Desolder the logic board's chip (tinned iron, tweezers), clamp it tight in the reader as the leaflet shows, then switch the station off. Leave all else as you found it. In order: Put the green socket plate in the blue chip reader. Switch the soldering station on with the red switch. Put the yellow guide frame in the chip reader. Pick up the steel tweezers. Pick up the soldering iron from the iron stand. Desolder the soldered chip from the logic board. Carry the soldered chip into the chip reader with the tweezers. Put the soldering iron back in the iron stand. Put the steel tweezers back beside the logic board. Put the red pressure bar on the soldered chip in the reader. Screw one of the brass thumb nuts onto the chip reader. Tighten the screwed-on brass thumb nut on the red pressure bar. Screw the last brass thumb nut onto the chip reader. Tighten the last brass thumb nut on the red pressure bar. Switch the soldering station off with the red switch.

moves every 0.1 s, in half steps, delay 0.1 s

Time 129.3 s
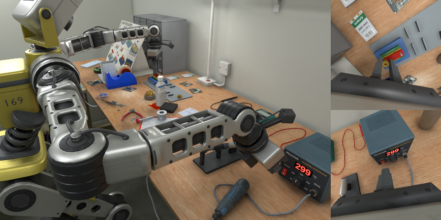C527 R565600365560577521533500406000e466559323 L485602559501600500464501407019e414556553

L498508496499572501500
L500508497500558500500
L500510497500554500500
L500510497500554500500
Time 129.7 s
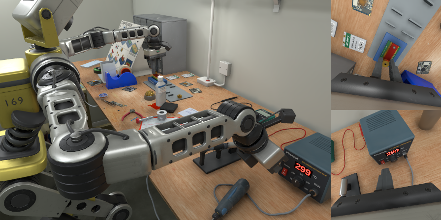C527 R565600365560577521533500406000e466559323 L485603559500600500423500436019e414556554

L499508499500552500500
L499508499500552500500
L499508499500552500500
L497508500500552500500
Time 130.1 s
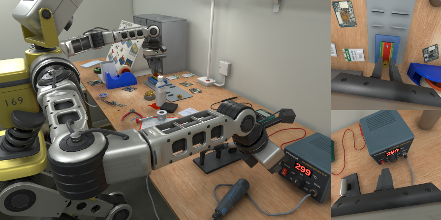C527 R565600365560577521533500406000e466559323 L485603558500600500405500469018e413557554

L497510500500554500500
L497510500500554500500
L497508500499554501500
L499508501499544501500
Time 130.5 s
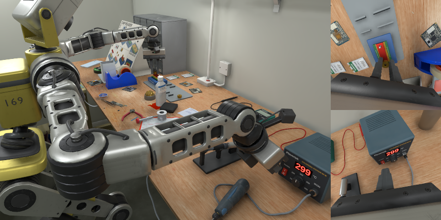C527 R565600365560577521533500406000e466559323 L484603558501600500400500507019e413557554

L500508500500524500500
L500508500
hold
L500510500
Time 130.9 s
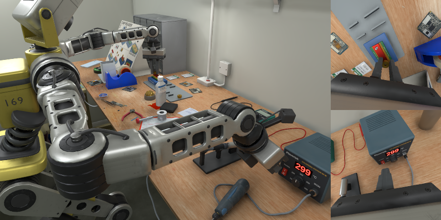C527 R565601365560577521533500406000e466559323 L484603558500600500403500522019e412557554

hold
hold
L500502500
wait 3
L500502500500500500511
hold
L501500501
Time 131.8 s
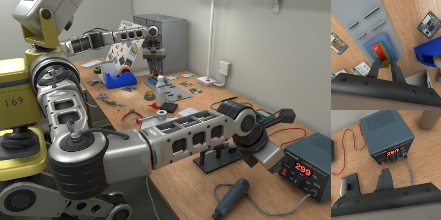C527 R565601365560577521533500406000e466559323 L484603558500600500403500523030e412557554

hold
hold
hold
L500488497
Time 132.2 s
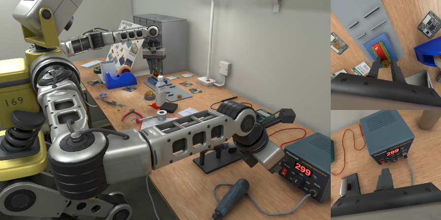C527 R565600365560577521533500406000e466559323 L484603558500600500403500522030e413557554

L500478494500494500500
L506472481500472500500
L515474470499446501500
L521484457499426501500
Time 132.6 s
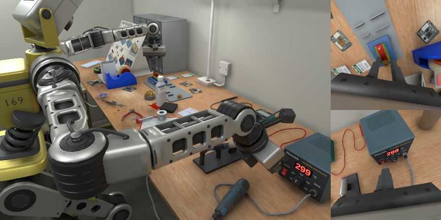C527 R565600365560577521533500406000e466559323 L485599555500600500400500508030e413556554

L525494450500414500500
L527500448500408500500e529494483
L528500450500406500504
L528498450500406500500
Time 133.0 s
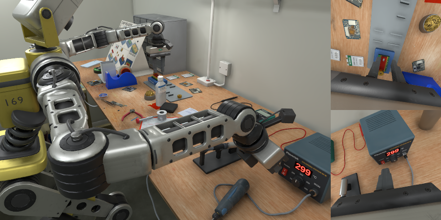C527 R565600365560577521533500406000e466559323 L491597545500600500415500447030e419555550

L527500448500408500500
L527498448500408500500
L527500448500406500500
L527500448500406500500e530496474
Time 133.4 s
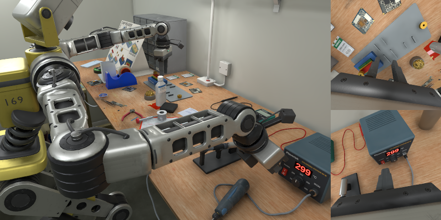C527 R565601365560577521533500406000e466559323 L497597534500600500469500405034e426555546

L528500450500406500500e533494471
L528496450500406500500e527494471
L527498448499408499500
L527500448499408499500
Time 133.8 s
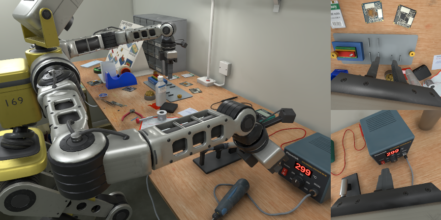C527 R565600365560577521533500406000e466559323 L502596523500600500537500407034e433554539

L528500450500406500500
L528504450500406500500
L525508450500406500500e530500462
L524518454500408500500e524502465
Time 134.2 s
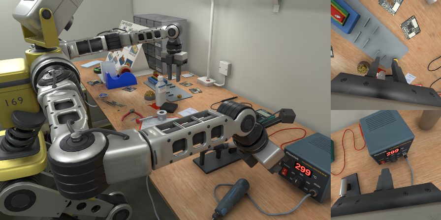C527 R565601365560577521533500406000e466559323 L508597512500600500588500453034e440555532

L521528460500410500500e522512468
L516532468500420500500e518516475
L513528477500436500500e511512483
L507516487499464499500
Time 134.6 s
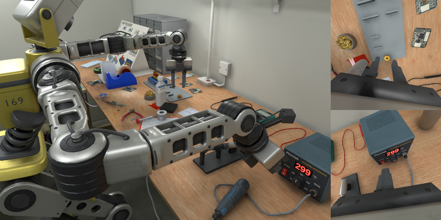C527 R565600365560577521533500406000e466559323 L513603504499600500599501513034e444557525

L503508494500486500500
hold
hold
hold
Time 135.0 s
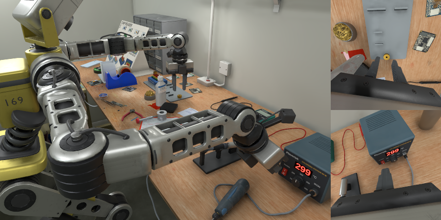C527 R565601365560577521533500406000e466559323 L513604502499600500597501524034e445558523

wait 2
L501510501501500499497
L503522503
L503532503
L501532501
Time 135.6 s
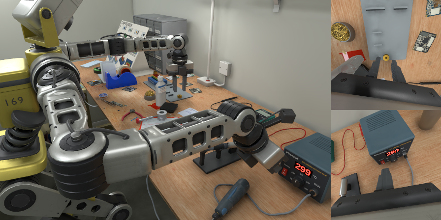C527 R565601365560577521533500406000e466559323 L514606503500600500597500524031e445559523

L500524500
L500516500
hold
hold
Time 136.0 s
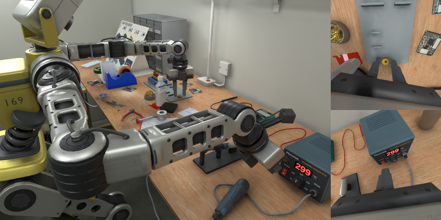C527 R565601365560577521533500406000e466559323 L514612503500600500597500524031e445562523

hold
L500500500501500499484
hold
L500500500
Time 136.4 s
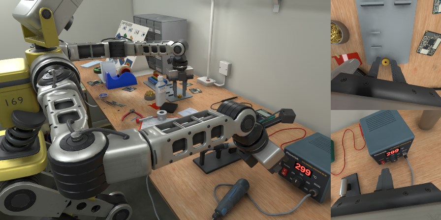C527 R565601365560577521533500406000e466559323 L514612503501600501597499524019e445562523

hold
hold
L500500500499500499496
hold
hold
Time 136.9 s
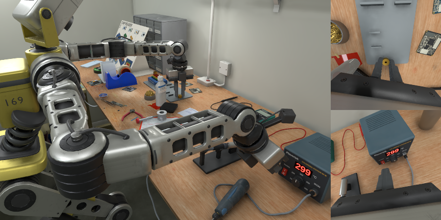C527 R565601365560577521533500406000e466559323 L514612503501600500597499524019e445562524

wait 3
L500488500
L500474503500498500500
L495452511500490500500
L487434523500480503500
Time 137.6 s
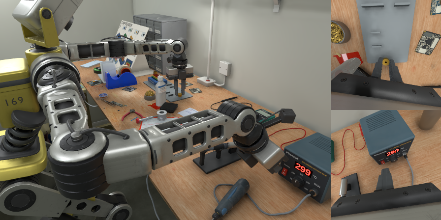C527 R565601365560577521533500406000e466559323 L514609503501600500597499525019e445561524

L477428542499470501500
L468438560500462500500
L459460579500460500500e458482557
L455480589500460500500e452490560
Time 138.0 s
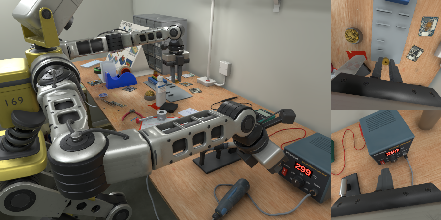C527 R565601365560577521533500406000e466559323 L509595512501600500589499545019e441555530

L452494592499460501500e449500557
L452500592499460501500e445502553
L452502592500462500500
L455500589500464500500
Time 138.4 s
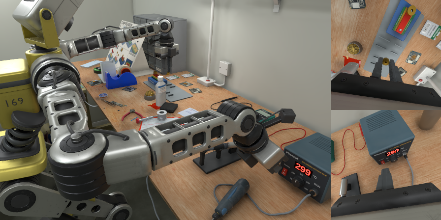C527 R565601365560577521533500406000e466560323 L499593531501600500572500569019e429554543

L461502576500468500500
L472502556501476501500
L485500530501488501500
hold
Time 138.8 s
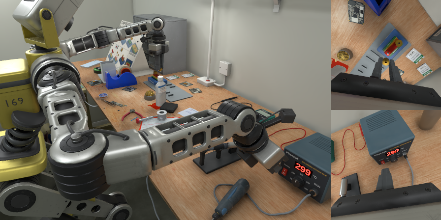C527 R565600365560577521533500406000e466560323 L491593547501600500554500584019e420555550

L499500501500500500500
hold
hold
hold
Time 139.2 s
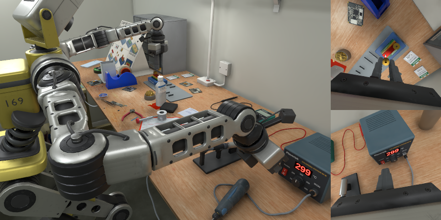C527 R565601365560577521533500406000e466560323 L490593549501600500552500585019e419555550

hold
L500506500
L500514500
L500522500
L500526500
L500520500
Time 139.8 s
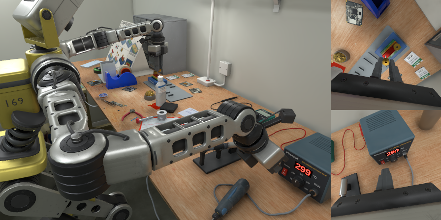C527 R565601365560577521533500406000e466560323 L490596549501600500553500585019e419556550

L500510500
hold
hold
hold
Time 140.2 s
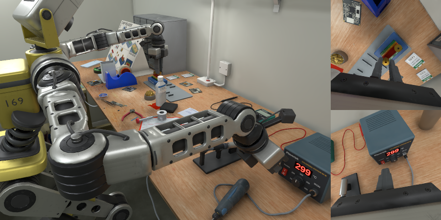C527 R565601365560577521533500406000e466560323 L490599549501600500553500585019e419558551

L500502500
hold
L500504500
L500508500
L500510500
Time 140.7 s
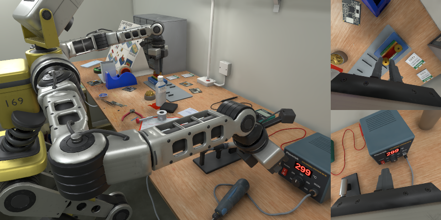C527 R565601365560577521533500406000e466560323 L490599549501600500553500585019e419558551

L500510500
L500508500
L500506500
L500504500500498500505
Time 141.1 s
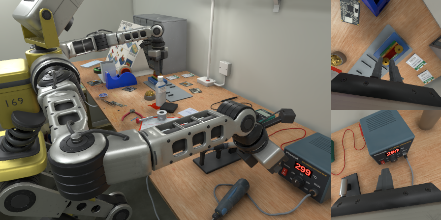C527 R565600365560577521533500406000e466560323 L490601549501600500552500585019e419559551

hold
hold
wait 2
L500504500499548501504
L500504500500594500500e499494501
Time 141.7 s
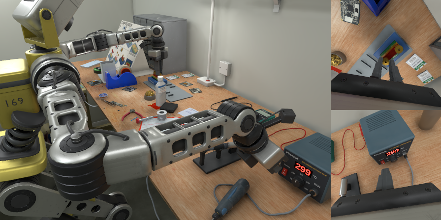C527 R565601365560577521533500406000e466560323 L490601549501600500552499586019e419559551

L500504500500612500500
L500504500501612501500
L500504500501612501500
L500504500500612500500e499496501
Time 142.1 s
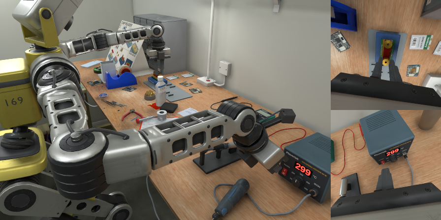C527 R565601365560577521533500406000e466559323 L490601549501600500596499527019e419558551

L500504500500612500500
L500504500500614500500
L500504500501614501500
L499504501501612501500
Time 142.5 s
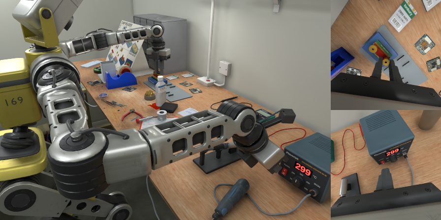C527 R565601365560577521533500406000e466559323 L490601549501600500584499446019e418558551

Re500502500 L499504501500612500500e499494501
L499504501500612500500
L499504501501612501500
L499504501501614501500
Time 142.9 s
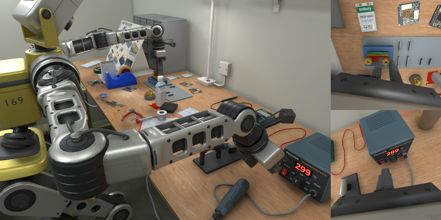C527 R565601365560577521533500406000e466559323 L490601549501600500517500401019e418557551

L499504501501614501500
L499504501501612501500e499496501
L499504501501612501500
L499504501500612500500
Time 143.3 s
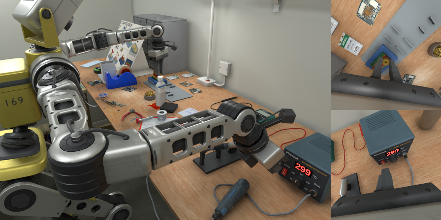C527 R565600365560577521533500406000e466559323 L490601549501600500438500422019e418557551

L499504501500612500500
Re500502500 L499504501501612501500e499496501
L499504501503612500500
L499504501500612500500
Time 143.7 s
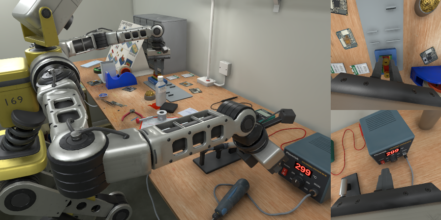C527 R565601365560577521533500406000e466559323 L490601549500600500400500494019e418557551

L499504501500612500500
L499504501500612500500
Re500502500 L499504501501612501500e500494500
L499504501501606501500
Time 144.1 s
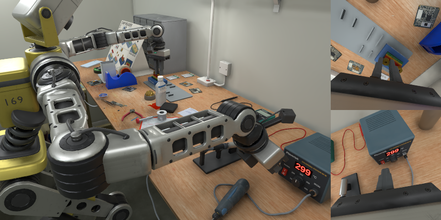C527 R565601365560577521533500406000e466559323 L490601549501600500429501570019e418557551

L499504501500566500500
L499504501500524500510
hold
L501502499500492500500
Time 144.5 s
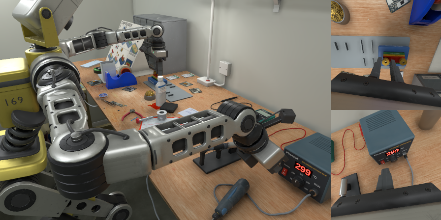C527 R565601365560577521533500406000e466559323 L490602549500600500471500596029e418556551

L501500499500452500500
L500500500500412500500
L500498500500392500500e499496499
L500498500500388500500
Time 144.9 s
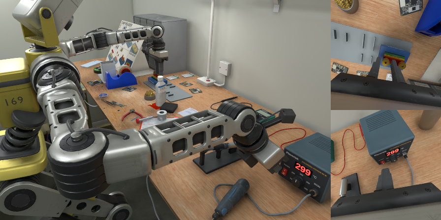C527 R565601365560577521533500406000e466559323 L490602549500600500441500581029e418557551

L500498500500388500500
L500502500500388500500
L500502500500388500500e500502500
L500500500500388500500
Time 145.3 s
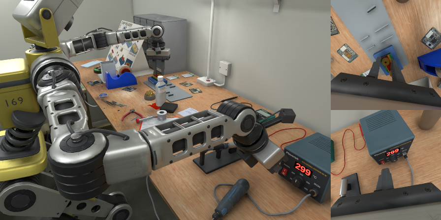C527 R565600365560577521533500406000e466560323 L490602549500600500401500511029e418557551

L500500500500388500500
L500500500500388500500e499500501
L500500500500388500500
L500500500499386499500
